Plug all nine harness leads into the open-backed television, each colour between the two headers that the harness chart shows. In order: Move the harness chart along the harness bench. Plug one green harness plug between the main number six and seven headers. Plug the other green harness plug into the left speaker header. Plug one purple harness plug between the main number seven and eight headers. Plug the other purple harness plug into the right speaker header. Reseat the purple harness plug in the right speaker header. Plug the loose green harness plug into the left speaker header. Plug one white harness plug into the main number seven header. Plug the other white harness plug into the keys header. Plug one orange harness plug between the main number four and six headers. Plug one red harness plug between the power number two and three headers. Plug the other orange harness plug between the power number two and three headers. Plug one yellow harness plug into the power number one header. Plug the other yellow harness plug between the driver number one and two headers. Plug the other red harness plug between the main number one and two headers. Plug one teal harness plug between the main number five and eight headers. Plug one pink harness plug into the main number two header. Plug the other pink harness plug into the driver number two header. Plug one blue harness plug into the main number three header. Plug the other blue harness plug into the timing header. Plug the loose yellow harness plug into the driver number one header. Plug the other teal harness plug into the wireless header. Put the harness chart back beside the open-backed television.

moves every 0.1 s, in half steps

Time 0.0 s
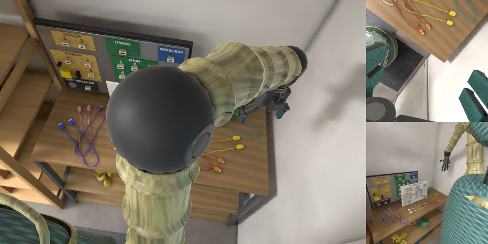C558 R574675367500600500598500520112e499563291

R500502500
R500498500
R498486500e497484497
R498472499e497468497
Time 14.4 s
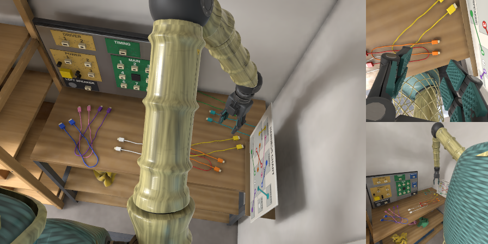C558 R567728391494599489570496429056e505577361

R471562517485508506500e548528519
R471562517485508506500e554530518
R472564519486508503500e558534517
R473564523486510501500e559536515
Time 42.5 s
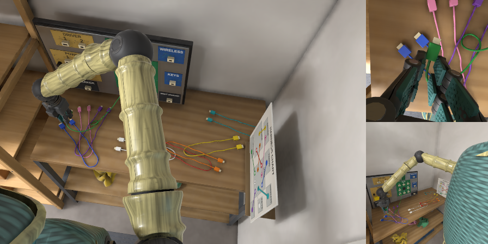C558 R390769415503600509596500471015e478636387

R549514603504478499500e550534513
R544514599504482499500
R530516592502490500500
R517518582
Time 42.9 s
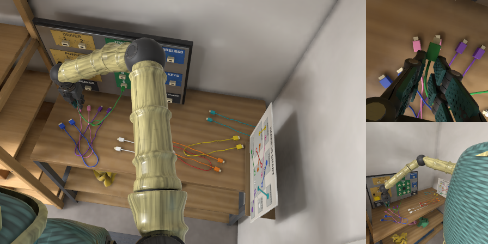C558 R399772439502599511599500486015e485645389

R508524562
R505528538e500532502
R502518518e502520501
R501508506e504500499
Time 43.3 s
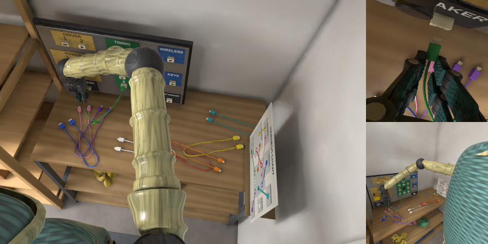C558 R401776449502599511599500486015e484652390

Re500490498
hold
hold
hold
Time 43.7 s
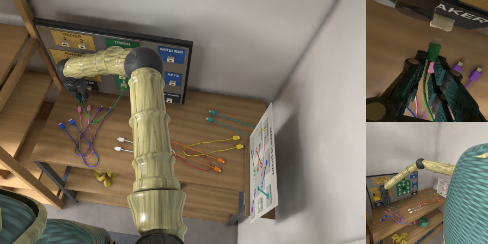C558 R401776449502599511599500486015e484652390

hold
R501498504502498500500
R502496508
R502500510500498500500
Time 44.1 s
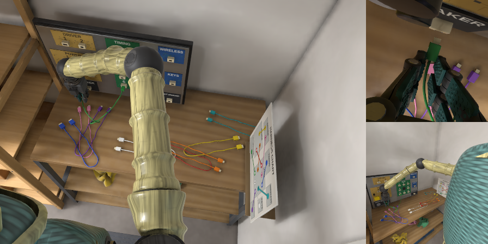C558 R401776450502599512599500487015e484651390

R502506510
R502508508
R499506506
R501502504
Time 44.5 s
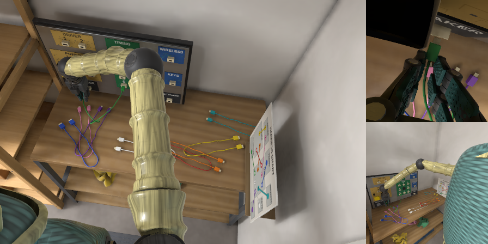C558 R402776452502599512599500488015e484653390

R502502501
R500502500
R494500501
R497500503
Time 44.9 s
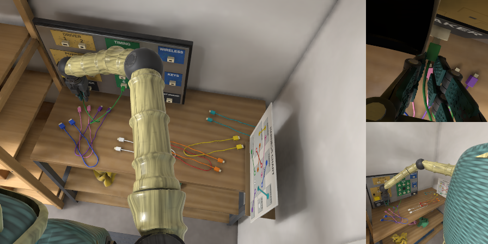C558 R401776452502599512599500488015e483653390

R501500504
R504498507502500500500
R502498510
R503500512504500499500
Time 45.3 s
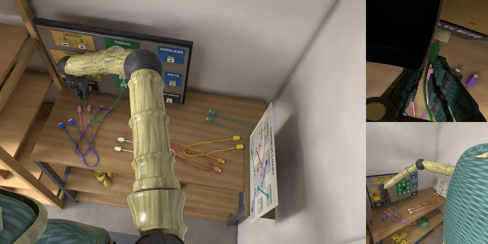C558 R401776453502599511599500488015e483654390

R503504512
R503502512
R503500512
hold
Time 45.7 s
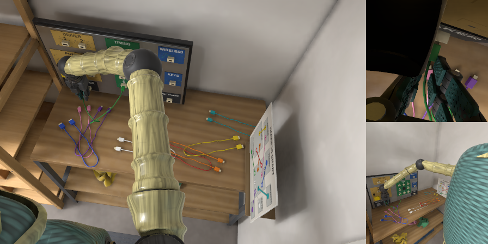C558 R401776453502599512599500488015e483654390

hold
R502498510
R502496510502500500500
hold
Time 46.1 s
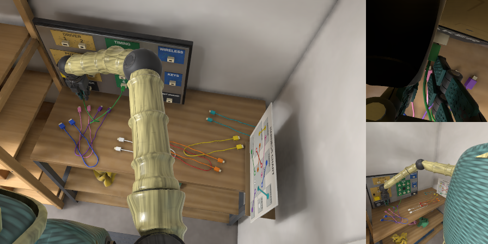C558 R402776454502599511599499488015e483654390

R501494506
R501496506
hold
hold
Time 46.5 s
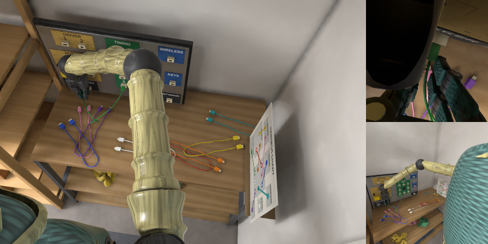C558 R402776454502599511599500488015e483654390

R502498508
R502498510
hold
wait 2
R500498502
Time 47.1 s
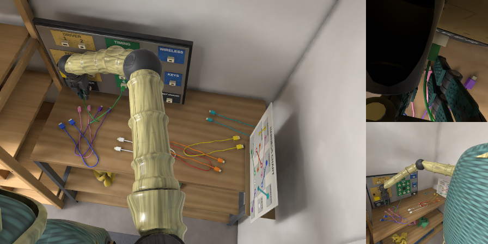C558 R402776454502599511599499488015e483654390

R500498498
hold
hold
hold
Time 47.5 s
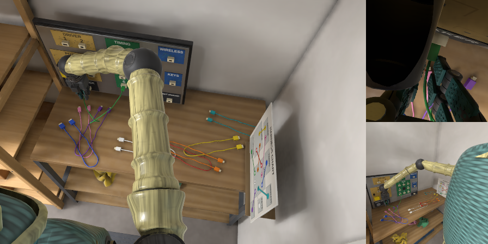C558 R402776454502599512599500488015e483653390

R500498500500500500512
Re508496500
hold
hold
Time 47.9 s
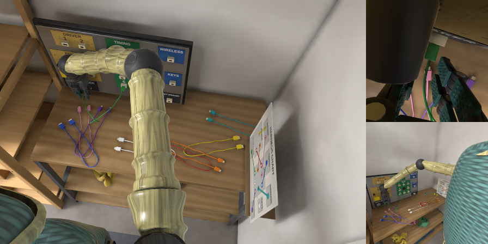C558 R402775454502599512599500488027e484654390

R500504498
R498492492
R498482482
R496476468
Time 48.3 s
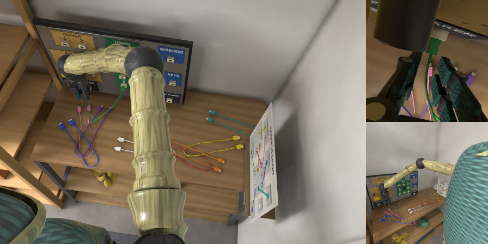C558 R401773451502599512599500488027e484651390

R493476452e514456497
R489480427e513448495
R495488411500502500512e511448495
R528496426498508500500
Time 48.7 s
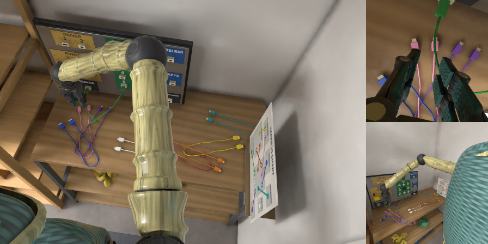C558 R401769436502599513599500487039e486641389

R562502457494516501521
R576516498492522502500e560494502
R568530527492522502504e549524507
R544538531494516501500
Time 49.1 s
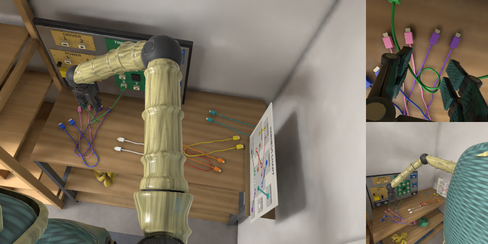C558 R415773436502600508596500472055e497640390

R524536521496508501500
R510522508
hold
hold
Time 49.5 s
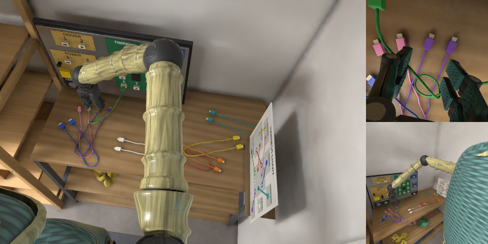C558 R417776438502600507596500470055e498644390

R500502500
R501502504500500500496
R512502516
R526502525
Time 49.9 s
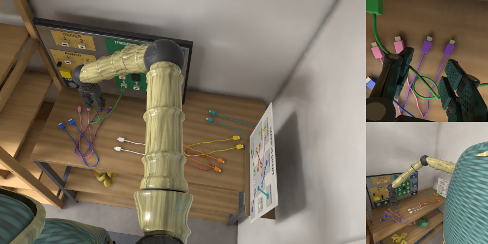C558 R419776440502600507596500470051e499644390

R536504522500502500500e527500500
R540504513500504498500e531498499
R544504504501504498500e533492498
R543504500502506500500
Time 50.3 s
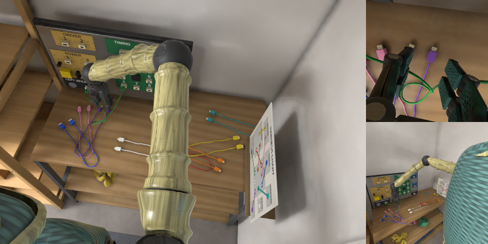C558 R428777443503600507595500468051e505645390

R527504500500504500500
hold
hold
hold
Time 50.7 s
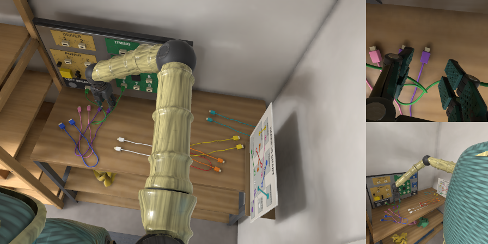C558 R430777443503600507594500467051e507644390

hold
R501522504502500500477
R500542510
R501552512502500500500
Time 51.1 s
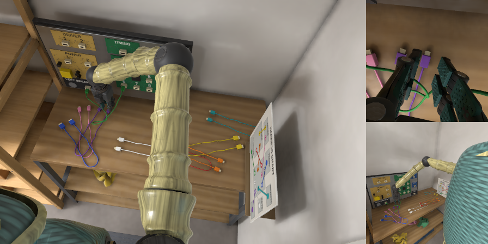C558 R430783444503600507594500467028e505647390

R501546512
R501538506502500500500e492522502
R500530502e494516501
R500526500e496512501
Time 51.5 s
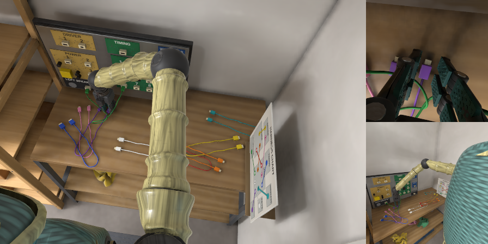C558 R430790445503600508594500467028e503653391

R500522498e498508500
R497514488e498500500
R495508479e496488499
R492508473e494488499
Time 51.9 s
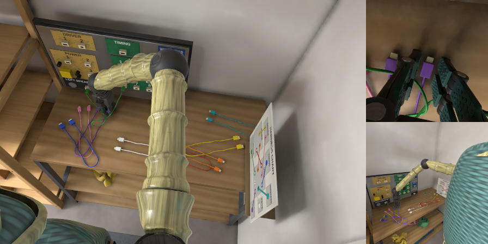C558 R429792443502600509594501466028e502654391

R491508471e496486499
R491508471e492488500
R494508473e496488499
R495510481e494494499
